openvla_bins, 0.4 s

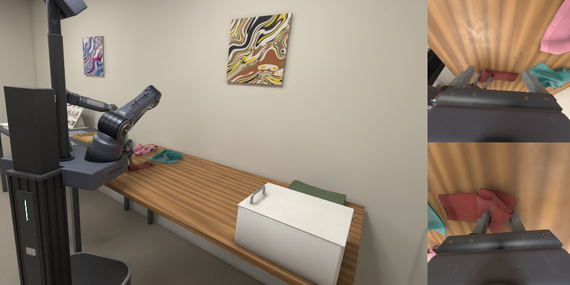R -545 154 1480, 11 89 44, -62 41 -67, 45. L -661 -14 1628, 26 97 -5, 62 -13 77, 110. Base. Camera 550, 8 -97 -23

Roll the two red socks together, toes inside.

129 129 129 130 128 128 87 128 128 128 128 128 128 255 128 128 128
